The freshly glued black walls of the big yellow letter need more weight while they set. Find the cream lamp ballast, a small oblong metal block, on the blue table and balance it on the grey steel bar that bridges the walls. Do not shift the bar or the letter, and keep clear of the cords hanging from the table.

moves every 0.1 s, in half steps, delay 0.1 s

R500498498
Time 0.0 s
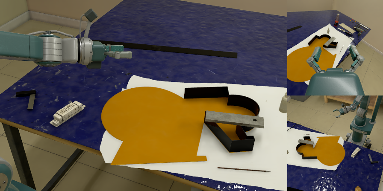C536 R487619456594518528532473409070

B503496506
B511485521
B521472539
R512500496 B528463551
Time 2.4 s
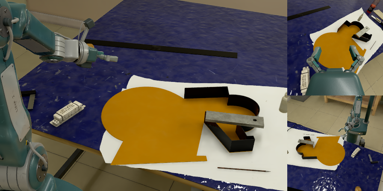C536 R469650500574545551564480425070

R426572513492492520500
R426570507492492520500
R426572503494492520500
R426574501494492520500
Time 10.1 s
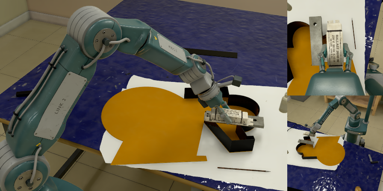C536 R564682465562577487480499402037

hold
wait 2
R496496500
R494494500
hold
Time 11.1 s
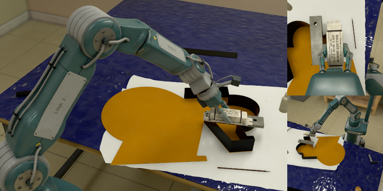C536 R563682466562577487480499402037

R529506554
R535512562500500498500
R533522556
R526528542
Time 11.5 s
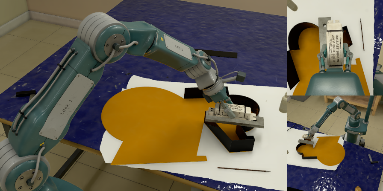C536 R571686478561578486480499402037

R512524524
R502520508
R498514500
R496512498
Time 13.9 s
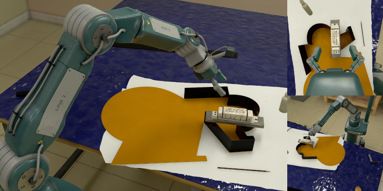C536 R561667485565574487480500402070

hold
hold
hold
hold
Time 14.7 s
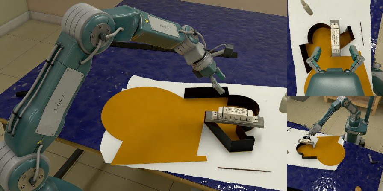C536 R561667485565575487480500402070

done
